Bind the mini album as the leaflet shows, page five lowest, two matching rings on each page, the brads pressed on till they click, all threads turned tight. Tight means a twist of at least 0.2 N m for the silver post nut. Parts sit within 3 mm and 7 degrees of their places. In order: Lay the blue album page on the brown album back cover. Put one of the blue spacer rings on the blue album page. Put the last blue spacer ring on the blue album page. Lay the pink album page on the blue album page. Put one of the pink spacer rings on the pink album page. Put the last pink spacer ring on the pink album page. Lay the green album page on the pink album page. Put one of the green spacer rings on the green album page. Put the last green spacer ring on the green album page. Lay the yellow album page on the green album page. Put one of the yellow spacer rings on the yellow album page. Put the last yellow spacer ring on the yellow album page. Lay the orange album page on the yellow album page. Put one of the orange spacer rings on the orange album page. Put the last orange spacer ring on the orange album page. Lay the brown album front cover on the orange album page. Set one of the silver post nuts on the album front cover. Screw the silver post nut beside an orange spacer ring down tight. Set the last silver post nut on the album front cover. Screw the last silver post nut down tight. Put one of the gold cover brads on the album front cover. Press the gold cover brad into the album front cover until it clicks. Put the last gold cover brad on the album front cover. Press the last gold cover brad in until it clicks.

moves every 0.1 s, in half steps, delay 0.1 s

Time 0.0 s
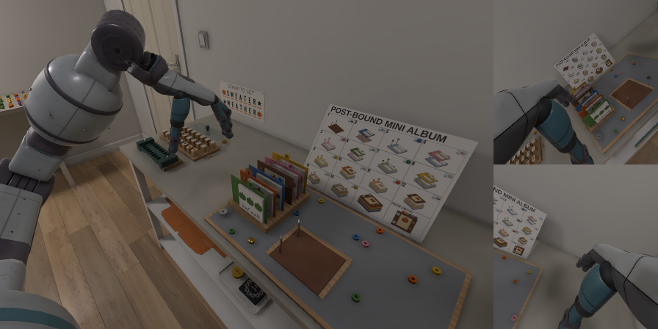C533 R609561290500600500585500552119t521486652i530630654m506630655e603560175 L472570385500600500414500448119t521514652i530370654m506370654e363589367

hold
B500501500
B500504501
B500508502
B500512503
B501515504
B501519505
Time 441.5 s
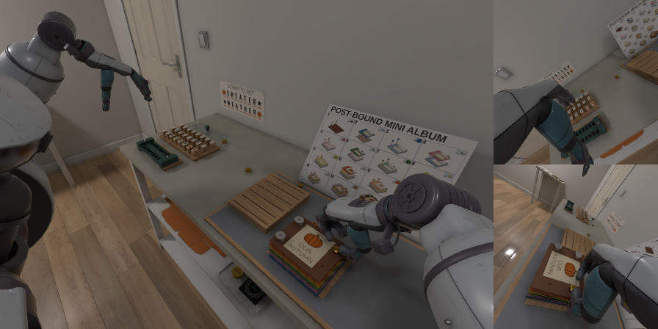C533 R551622347498600503453497588008t524538633i526579635m509554591e552571213 L396570460500600500424500436119t521514652i530370654m506370654e291589424

R505496498t500505500
Ri501495500m500500501
Rt500502500i500495500
R502500501t500502500i500495500
R502502501t500503500i500495500
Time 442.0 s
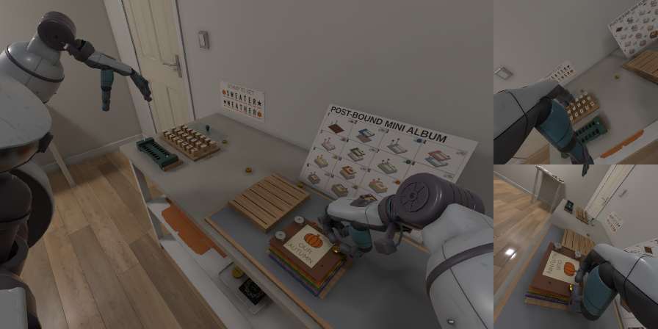C533 R552622346498600503453497588000t524543633i527572635m509554593e552570212 L396570460500600500424500436119t521514652i530370654m506370654e291589424

R500504500t500504500i501495500
R500506500t500504500
R500508500t500504500
R500510500t500504500i500499500
R500510500t500502499i500498499
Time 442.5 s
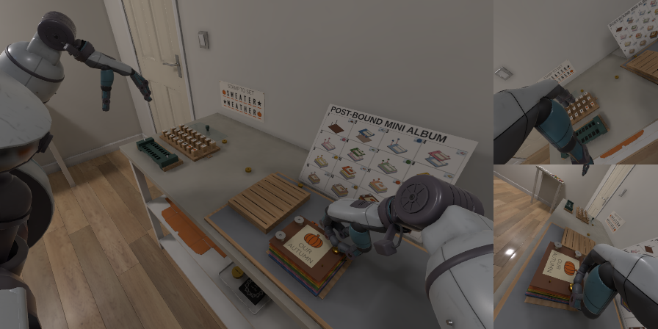C533 R552623347498600503453497588000t524548634i528566636m509554593e552571213 L396570460500600500424500436119t521514652i530370654m506370654e291589424

R500510500t501509495i501490495m500500497
R500510500t501505496i501493496m500499496
R498510499t500501499i500498499
R500512500i500499500m500500496
R501514498t502509496i502492496m500500496
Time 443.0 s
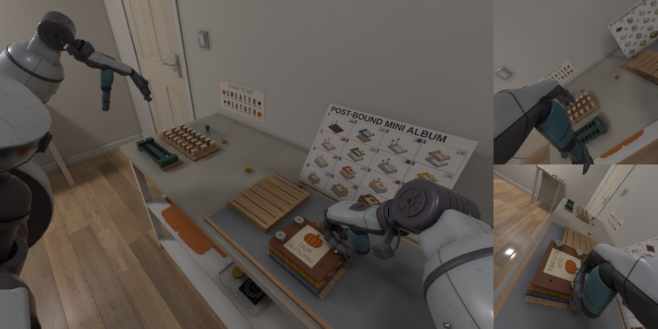C533 R552625347498600503453496588000t524549632i528564634m509553589e552572213 L396570460500600500424500436119t521514652i530370654m506370654e291589424

R501514498t503518491i503484491m500500496
Rt504523487i504480487m500500496
Rt504522487m500500496
Rm500500496
R502514501m500501497
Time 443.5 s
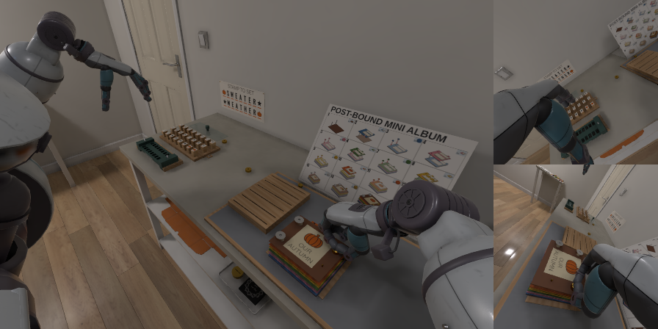C533 R551625347498600503453496588000t523550632i529563634m509554583e552572213 L396570460500600500424500436119t521514652i530370654m506370654e291589424

R502518501m500501498
R503522499m500501498
R503522499m500501498
R503524499
hold
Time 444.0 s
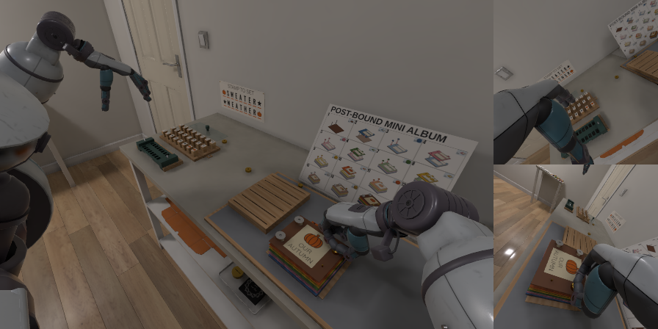C533 R551625347498600503453496588000t523550632i528563633m509555579e552572213 L396569459500600500424500436119t521514652i530370654m506370654e291589424

hold
R503504499t504518490i503484490m500500501
R501484503t502505496i500498496m500499506e501488503
R501464518t501490502i498513501m500499511e506482516
R498452539t501484501i497519501m500501510e513478539
R495468570500498500500m500500508e521486565
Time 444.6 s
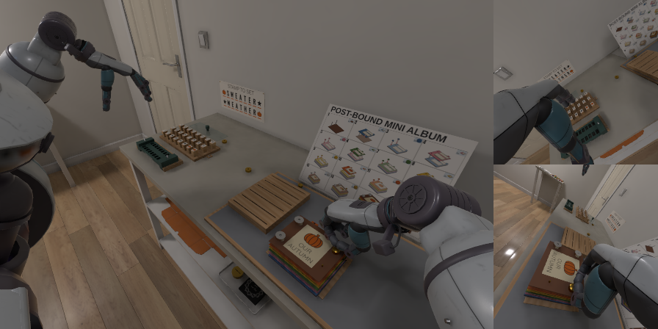C533 R552621349498600503453497588000t524547632i528569633m509554587e554569216 L396570460500600500423500436119t521514652i530370654m506370654e292589424

R495488594i499509501e526492589
R496502606500496500500m500499503e525496599
R496502606e521496604
R494500605501498498500e516494601
R494498605503498499500e511498602
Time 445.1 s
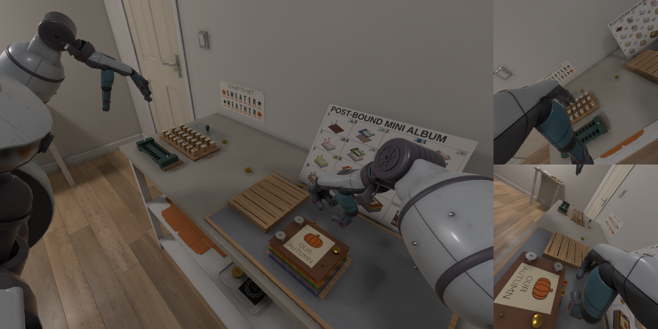C533 R551618373497600502451497587014t524534633i526582635m509554593e560568242 L396570460500600500424500436119t521514652i530370654m506370654e291589424

R494500605503498499500e507502602
R494500605501498498500e501500599
R494500605501498498500e497498604
R495500603501498498500e492498606
R497502604503498499500e487502606
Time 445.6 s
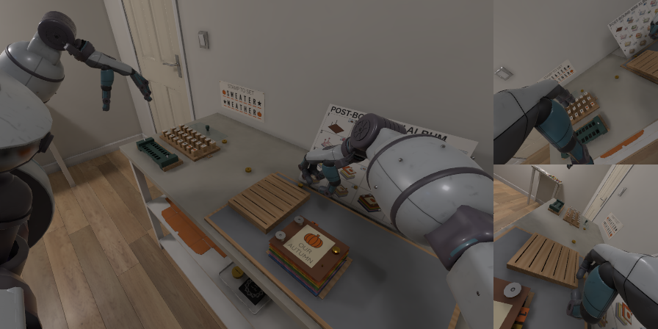C533 R549618401498600502449497586014t524534633i526582635m509554593e560568270 L396570460500600500424500436119t521514652i530370654m506370654e291589424

R497502604503498499500e482502602
R495524594501498498500e479514594
R497546580e480524579
R498566548e487534547
R501576518503500499500e496538514
